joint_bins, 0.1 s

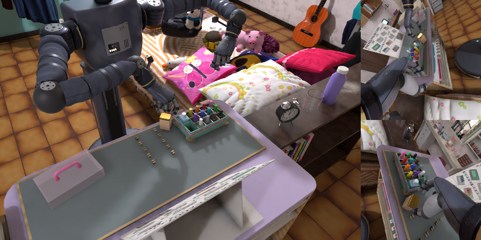R joints 87 32 -94 127 49 -72 69, 432 -3 109, 0 -1 -100, 84 54 0, 49, tips 15 15 125, 24 79 126, 7 79 125, -10 41 66, -22 39 60. L joints 70 89 -67 112 121 -71 -57, 401 350 161, 0 1 -100, -26 97 0, 24, tips 15 -27 124, 24 -66 125, 6 -66 125, -10 -40 66, -21 -39 60. Torso joints 682. Base. Camera 1075 -532 831, -53 51 -68, 67 74 3

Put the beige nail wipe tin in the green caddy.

127 127 128 127 127 128 128 145 128 128 128 128 128 128 128 128 128 128 128 128 128 128 128 128 128 128 128 128 128 128 64 128 128 128 128 128 128 128 128 128 128 128 128 128 128 128 128 128 128 128
